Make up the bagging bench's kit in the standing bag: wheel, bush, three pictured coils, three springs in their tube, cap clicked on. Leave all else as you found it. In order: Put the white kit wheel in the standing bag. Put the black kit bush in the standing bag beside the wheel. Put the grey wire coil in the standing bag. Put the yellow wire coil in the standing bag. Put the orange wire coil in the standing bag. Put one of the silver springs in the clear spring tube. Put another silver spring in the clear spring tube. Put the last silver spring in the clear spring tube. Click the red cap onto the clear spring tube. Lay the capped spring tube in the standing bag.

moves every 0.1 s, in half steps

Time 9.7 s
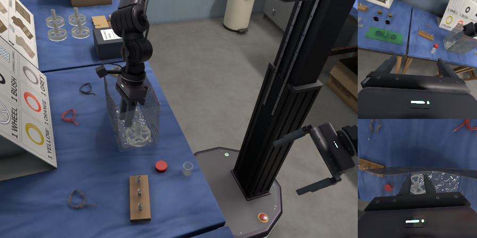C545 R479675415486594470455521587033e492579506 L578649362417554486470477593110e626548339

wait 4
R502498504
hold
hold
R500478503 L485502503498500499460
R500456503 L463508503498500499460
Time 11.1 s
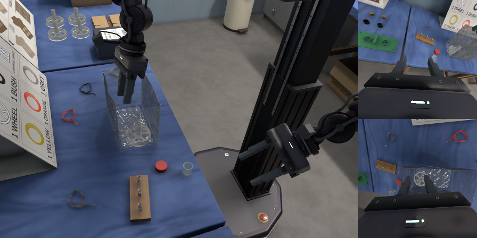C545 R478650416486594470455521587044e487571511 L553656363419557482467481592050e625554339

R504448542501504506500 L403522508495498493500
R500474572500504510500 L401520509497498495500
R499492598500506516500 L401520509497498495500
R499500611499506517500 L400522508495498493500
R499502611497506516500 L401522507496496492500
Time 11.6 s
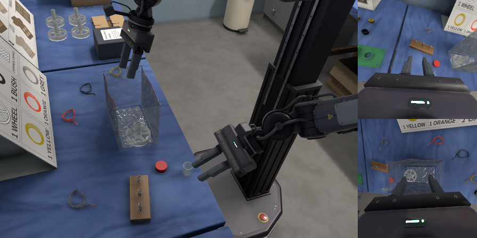C545 R478643433475592470457517589058e489567532 L528661364423560479464486592026e622570345

R500504609497506516500 L401520507498496493500
R502508608498506519500e546468608 L403522508497498495500
R501518605498506519500 L403522508497498495500
R502530601497506516500 L403522508497496495500
R505544598497506516500 L401520507495496493500
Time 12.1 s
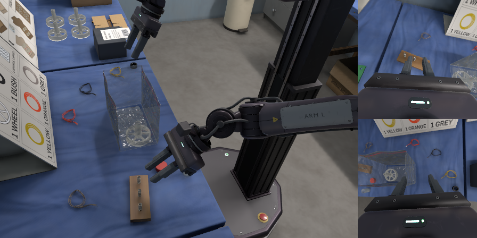C545 R478646463459586470460512591058e503559561 L500668366427563474460492591026e609589354

R506552593498506519500 L401522507496498492500
R507558589499504520500 L402522505498498493500
R507562586500504518500 L402522505497496495500
R508562584500506518500 L405520505497496495500
R509562583499506520500 L412520505497496495500
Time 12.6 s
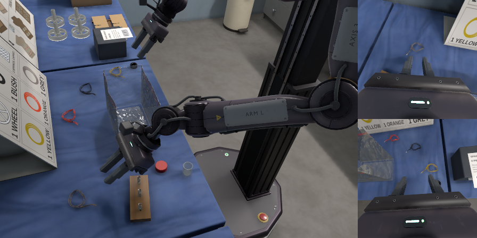C545 R480664491443578473463506593058e514559570 L469675367433567469456498590026e585600365

R511560581499504520500 L434514505498498496500
R510556576500504518500 L458508504
R508542559501504514500 L482502500
R508528538500502510500
R504512517e495510491
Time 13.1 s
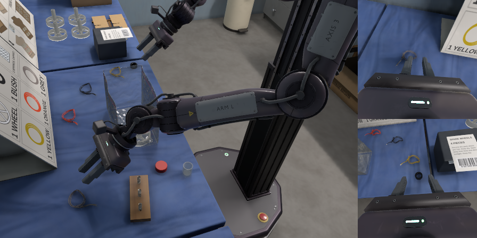C545 R482677509432569474465501594058e516568568 L458678368434568467456500590026e574601371

R502502504 L503500497
hold
hold
hold
hold
R503498497 L504498498
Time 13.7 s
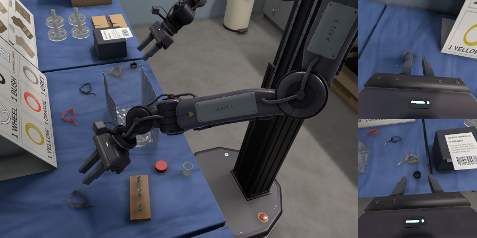C545 R482678510432568474465501594058e516568567 L458678368434568468456500590026e574601371

R504498495 L505496497
hold
hold
hold
R492512494
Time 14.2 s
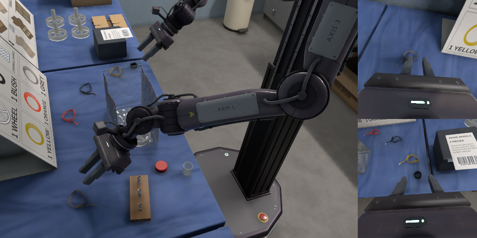C545 R482678509432568474465501594058e516568567 L458678368434568468456500590026e574601371

R482524490502500501500
R471534489
R469538487500500500476
R475532490
R487522494
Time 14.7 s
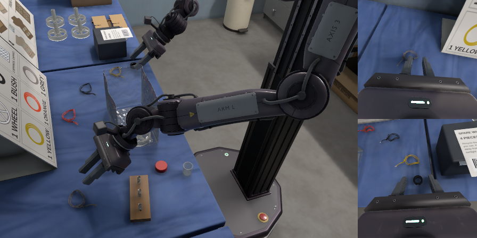C545 R475687506431568474465500594054e513574562 L458678368434568468456500590026e574601371

R495508496
hold
hold
R502498501500500500466
hold
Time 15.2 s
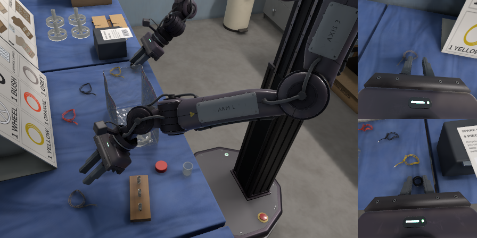C545 R474688506431568474465500594028e513575561 L458678368434568468456500590026e574601371

hold
R501500498
R501496498
R503482500
R501466498
R501460498
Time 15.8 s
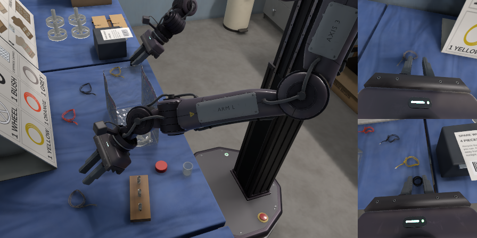C545 R474685506432568475465500594026e513572563 L458678368434568468456500590026e574601371

R501462498
R503476500
hold
hold
hold
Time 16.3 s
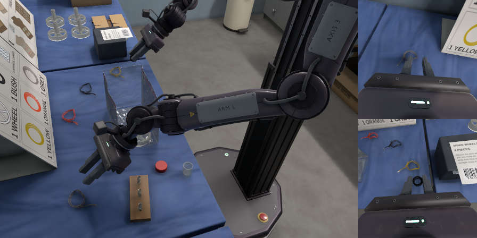C545 R474679506431568474465500594026e514569565 L458678368434568468456500590026e574601371

R502484491501500498500
R502468481503500497500
R499456457504500493500
R499454432506500487500
R495452418507500482500
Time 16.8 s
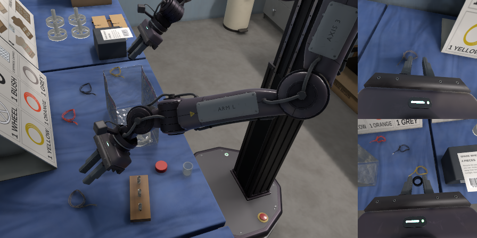C545 R473671497436573477466500594026e512564567 L458677368434568467456500590026e574601371

R496450411505500481500
R496448414507500482500
R499448419507500482500e465498471
R499448426507500482500
R498446431506500484500
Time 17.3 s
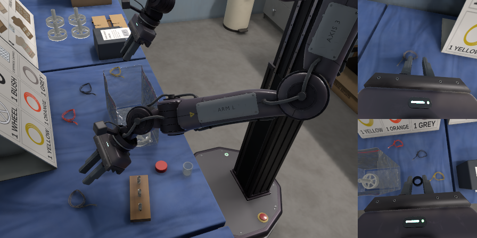C545 R471657474449584481466500594026e505563561 L458678368434568468456500590026e575601371

R499448429506500484500
R499448426508500484500
R500454422510500482500
R502462413508500481500e449522377
R505472406508500481500e445492369
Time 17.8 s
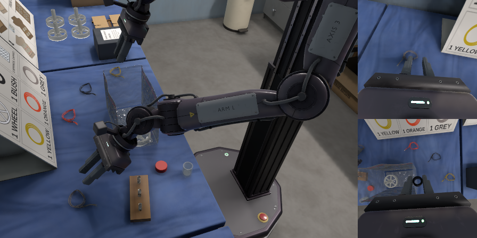C545 R470643450464592486466500594026e493571537 L458678368434568468456500590026e575601371

R505476403508500481500e446464367
R506488414507500482500e459454383
R506506433506500487500e476460407
R504532457504500493500e491482438
R502560481500500497500e504510470
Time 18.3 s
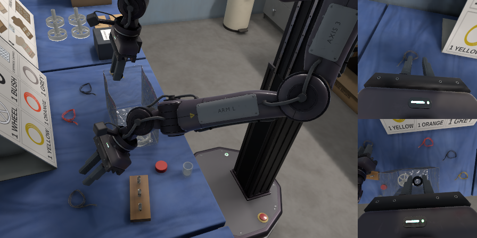C545 R471644431475597492466499594026e484562509 L458678367434568468456500590026e575601371

R501582498 L502498504
R502594504e521548497
R502600504
R503602503
R502596501
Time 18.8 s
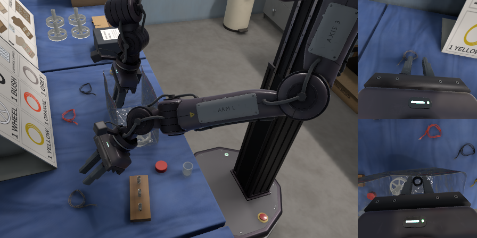C545 R471673431476597492466499594026e489573506 L458678368434568468456500590026e575601371

R503588503
R502570504500500500518
R503546503
R503524503
hold
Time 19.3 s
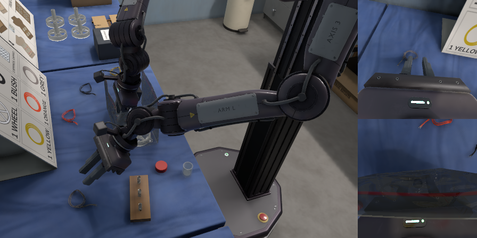C545 R471687431476597492466499594044e493579501 L458678368434568468456500590026e575601371

R502500501
hold
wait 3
R502498504
R501498506
hold
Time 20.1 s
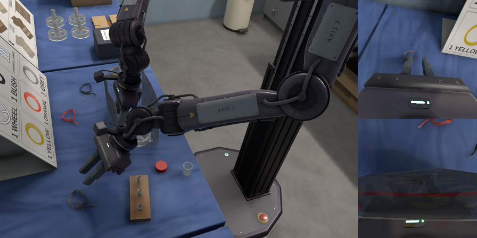C545 R471687431476597492466499594044e493580502 L458678368434568468456500590026e575601371

hold
hold
R503482503 L493510496
R503460503 L484524492
R499434502 L475532490
R500412500 L471536489500500500474
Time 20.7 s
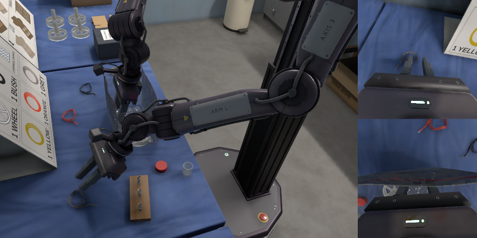C545 R471681431476597492466499594044e491576505 L455682366434568468456500590026e569601374

R502400501 L476532491
R503398503500500500482 L487520494
R503398503 L497508497
R502404504
R501424514499500502500 L503496500
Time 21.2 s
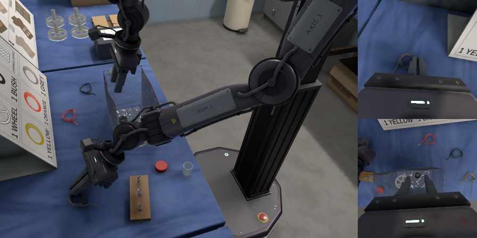C545 R471654431476597491466500594037e486567510 L450688364434568468456500590004e562600379

R500448531498502506500
R494474560495504509500
R490492585491504514500
R490500600492502516500
R491504602492504516500e529480615
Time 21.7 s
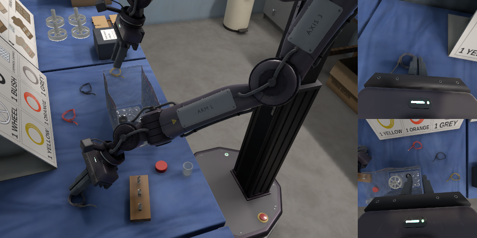C545 R468645449465593486468502595026e487563532 L450688364434568468456500590003e562600379

R493520590492504516500e535480602
R496540580494504516500
R500556572496504517500
R501564571498504519500 L503496500
R499562577496504520500 L503482500
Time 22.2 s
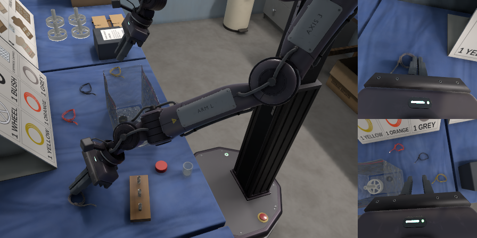C545 R467655470452586484471502596026e498560554 L450688364434568468456500590003e562600379

R498558581496504520500 L503466500
R498556584496504520500 L503458500
R497554583495502522500 L503460500
R498550581493502521500e521526507 L501476498
R497546576495504519500e528536507
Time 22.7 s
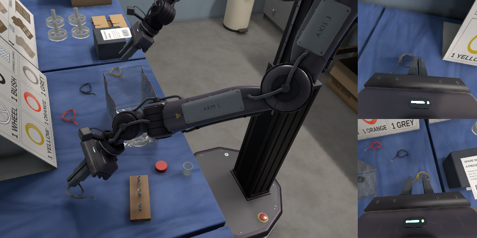C545 R466673495435574483474500597026e505563561 L451679364434568468456500590003e567599373

R498534558497504516500e525534505
R499522538498502512500e516526500
R499510517498500506500
hold
hold
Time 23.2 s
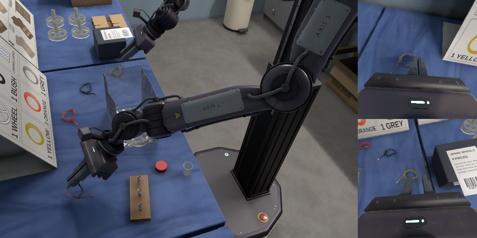C545 R465678505429568482476500597026e509568561 L450679364434568468456500590003e566599374

hold
hold
R503498500
R504498498
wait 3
L505482504501502498500
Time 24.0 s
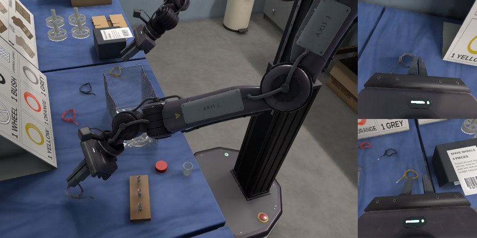C545 R466678504429568482476500597026e508568561 L450679364434568468456500590003e566599374

L507466514504506498500
L507462529511514493500
L510464542518522491500e522498482
L510464547519528492500
L512468549519530490500
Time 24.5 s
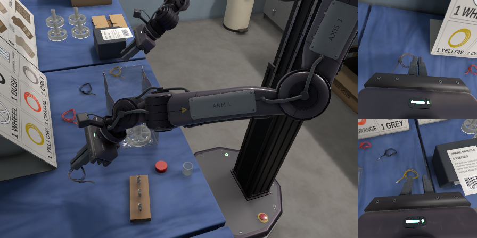C545 R466679504429568482476500597026e508568561 L452670373435574486470492595003e573599368

R501498498 L510468547519530490500
L512468549519532490500
L516464550519532487500
L519460552517530486500
L523456563514530483500
